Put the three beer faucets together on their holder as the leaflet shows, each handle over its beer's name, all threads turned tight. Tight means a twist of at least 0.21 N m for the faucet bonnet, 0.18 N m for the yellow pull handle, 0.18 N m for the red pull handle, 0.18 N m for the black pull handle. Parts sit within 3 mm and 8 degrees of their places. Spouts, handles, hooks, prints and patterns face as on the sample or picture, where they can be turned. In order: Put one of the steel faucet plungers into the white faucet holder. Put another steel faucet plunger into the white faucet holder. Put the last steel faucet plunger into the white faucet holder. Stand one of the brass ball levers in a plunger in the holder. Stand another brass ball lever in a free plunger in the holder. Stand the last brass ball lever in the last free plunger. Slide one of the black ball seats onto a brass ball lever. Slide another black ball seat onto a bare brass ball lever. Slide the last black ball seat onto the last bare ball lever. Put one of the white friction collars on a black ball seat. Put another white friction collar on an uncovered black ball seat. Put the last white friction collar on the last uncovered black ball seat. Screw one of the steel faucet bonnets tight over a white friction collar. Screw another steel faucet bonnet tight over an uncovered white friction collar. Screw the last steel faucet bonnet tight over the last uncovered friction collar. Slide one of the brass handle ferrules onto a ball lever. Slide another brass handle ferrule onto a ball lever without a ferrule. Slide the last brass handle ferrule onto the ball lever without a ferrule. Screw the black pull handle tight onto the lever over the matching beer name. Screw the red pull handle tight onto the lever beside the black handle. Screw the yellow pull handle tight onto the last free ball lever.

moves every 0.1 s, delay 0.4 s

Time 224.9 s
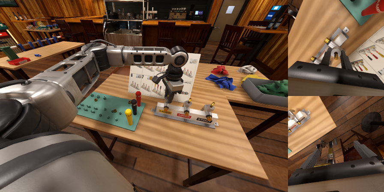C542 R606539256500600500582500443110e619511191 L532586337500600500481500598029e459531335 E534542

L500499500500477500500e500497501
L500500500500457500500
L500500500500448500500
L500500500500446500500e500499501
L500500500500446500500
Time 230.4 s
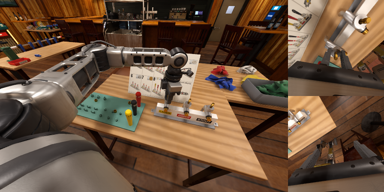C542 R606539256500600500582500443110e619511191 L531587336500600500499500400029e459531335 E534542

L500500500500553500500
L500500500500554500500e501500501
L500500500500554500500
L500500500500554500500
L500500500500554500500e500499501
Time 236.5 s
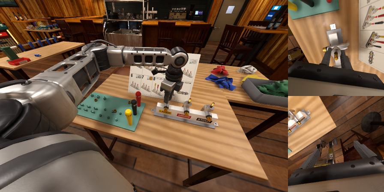C542 R606539256500600500582500443110e619511191 L531587336500600500572500569029e459532335 E534542

L500500500500554500500
L500500500500554500500
L500500500500554500500e499500501
L500500500500553500500
L500500500500553500500
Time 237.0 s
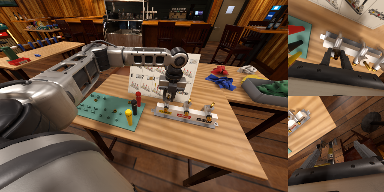C542 R606539256500600500582500443110e619511191 L531587336500600500597500475029e459531335 E534542

L500500500500554500500e500499501
L500500500500554500500
L500500500500554500500
L500500500500554500500e500499501
L500500500500554500500
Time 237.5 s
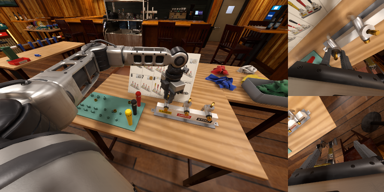C542 R606539256500600500582500443110e619511191 L531587336500600500530500404029e459531335 E534542

L500500500500554500500
L500500500500554500500e501500501
L500500500500554500500
L500500500500554500500
L500500500500554500500e501499501
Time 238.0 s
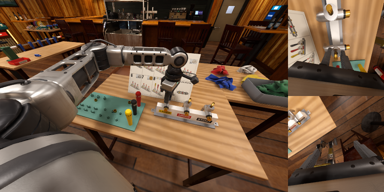C542 R606539256500600500582500443110e619511191 L531587337500600500434500425029e459531335 E534542

L500500500500554500500
L500500500500554500500
L500500500500554500500e501499501
L500500500500554500500
L500500500500554500500
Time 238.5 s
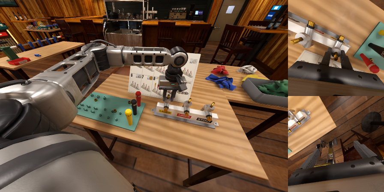C542 R606539256500600500582500443110e619511191 L531587337500600500402500517029e459531335 E534542

L500500500500542500500
L500500500500520500500
hold
hold
L500500500500500500510
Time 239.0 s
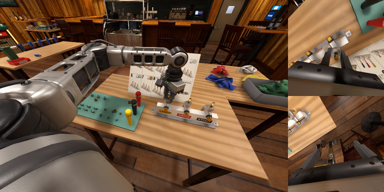C542 R606539256500600500582500443110e619511191 L531587337500600500464500593029e459531335 E534542

hold
hold
hold
L500500500500496500500
L500500500500477500500e500497501
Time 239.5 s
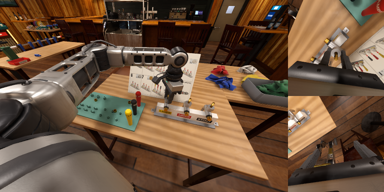C542 R606539256500600500582500443110e619511191 L531587337500600500481500598039e459532335 E534542

L500500500500457500500
L500500500500447500500
L500500500500445500500e500499501
L500500500500445500500
L500500500500446500500
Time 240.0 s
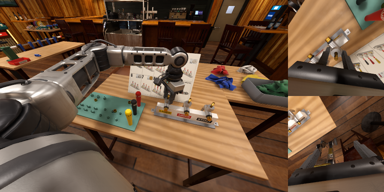C542 R606539256500600500582500443110e619511191 L531587337500600500458500591039e459531335 E534542

L500501500500446500500e500500501
L500500500500445500500
L500499500500445500500
L500500500500446500500e500499501
L500501500500446500500
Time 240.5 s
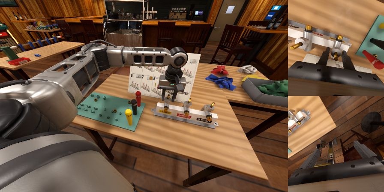C542 R606539256500600500582500443110e619511191 L532587337500600500401500511039e459532335 E534542

L500500500500445500500
L500500500500445500500e501499501
L500500500500446500500
L500500500499446500500
L500500500499445500500e500500501
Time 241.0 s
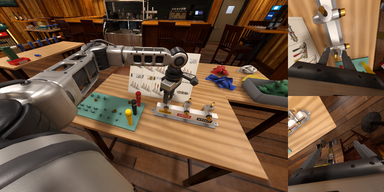C542 R606539256500600500582500443110e619511191 L532587337500600500440500420039e459531335 E534542

L500500500500445500500
L500500500500446500500
L500500500500446500500e500499501
L500500500500445500500
L500500500500445500500
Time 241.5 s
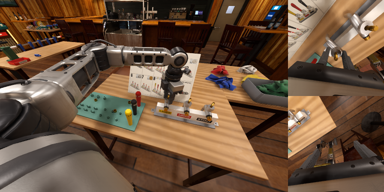C542 R606539256500600500582500443110e619511191 L531587337500600500539500408039e459531335 E534542

L500500500500446500500e500499501
L500500500500446500500
L500500500500445500500
L500500500500445500500e500499501
L500500500500445500500
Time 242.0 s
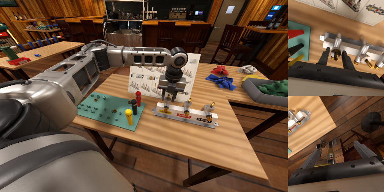C542 R606539256500600500582500443110e619511191 L531587337500600500599500486039e459532335 E534542

L500500500500446500500
L500500500500450500500e499499501
L500500500500468500500
hold
hold
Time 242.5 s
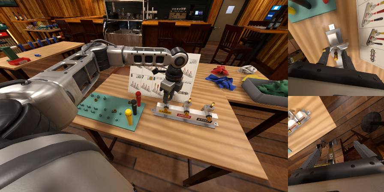C542 R606539256500600500582500443110e619511191 L531587337500600500562500578039e459531335 E534542

L500500500500500500461
hold
hold
hold
L500500500500504500500
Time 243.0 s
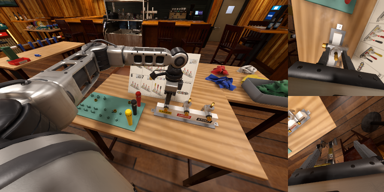C542 R606539256500600500582500443110e619511191 L531587337500600500529500596039e459531335 E534542

L500500500500523500500
L500500500500543500500
L500500500500552500500e499499501
L500500500500553500500
L500500500500553500500
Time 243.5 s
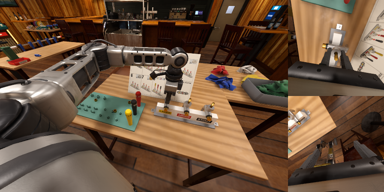C542 R606539256500600500582500443110e619511191 L531587337500600500535500594029e459531335 E534542

L500500500500554500500e499500501
L500500500500554500500
L500500500500553500500
L500500500500553500500e499499501
L500500500500554500500
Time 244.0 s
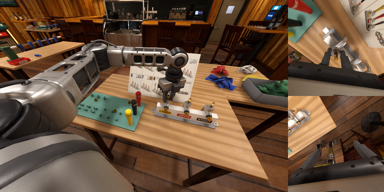C542 R606539256500600500582500443110e619511191 L531587336500600500597500524029e459531335 E534542

L500500500500554500500
L500500500500554500500e500499501
L500500500500554500500
L500500500500553500500
L500500500500553500500
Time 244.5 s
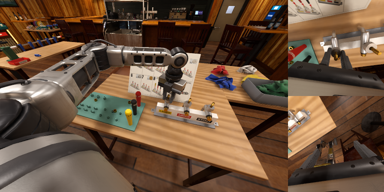C542 R606539256500600500582500443110e619511191 L531587337500600500564500423029e459531335 E534542

L500500500500554500500e501498501
L500500500500554500500
L500500500500554500500
L500500500500554500500
L500500500500553500500e501498501
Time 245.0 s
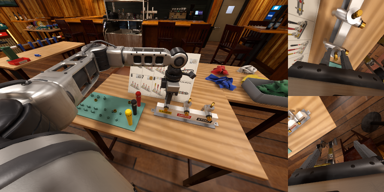C542 R606539256500600500582500443110e619511191 L531587336500600500478500402029e459532335 E534542

L500500500500553500500
L500500500500554500500
L500500500500555500500
L500500500500555500500e501498501
L500500500501555500500
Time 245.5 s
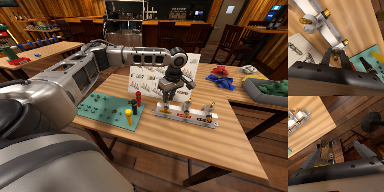C542 R606539256500600500582500443110e619511191 L531587337500600500406500467029e459531335 E534542

L500500500501551500500
L500500499500533500500
L500500500500513500500
L500500500
hold
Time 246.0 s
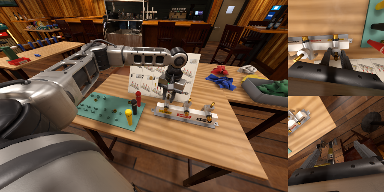C542 R606539256500600500582500443110e619511191 L531587337500600500421500561030e459531335 E534542

L500500500500501500500
L500500500500508500500
L500500500500514500500
L500500500500510500500
L500500500500504500500
hold
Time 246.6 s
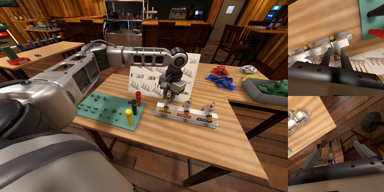C542 R606539256500600500582500443110e619511191 L531587337500600500435500576029e459532335 E534542

hold
L500500500500508500500
L500500500500515500500
L500500500500512500500
hold
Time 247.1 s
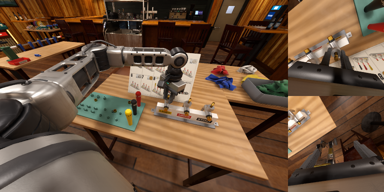C542 R606539256500600500582500443110e619511191 L531587337500600500446500584029e459532335 E534542

hold
L500500500500502500512
hold
L500498500
Re500500499 L500491500e500492500
